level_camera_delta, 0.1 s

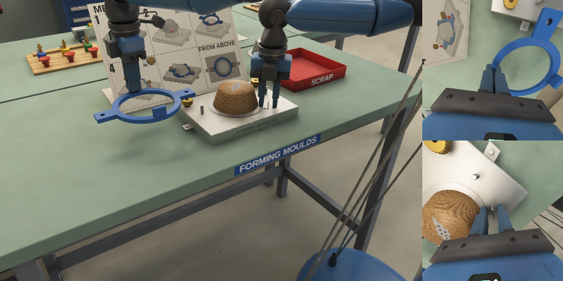R 140 431 838, 0 100 0, 97 0 -24, 24. L -193 357 795, 0 100 0, 51 0 -86, 7. Base. Camera 478, -1 55 84, 100 2 0

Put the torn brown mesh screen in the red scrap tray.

R500500500500500500476 L500499500499500500493 B500500500
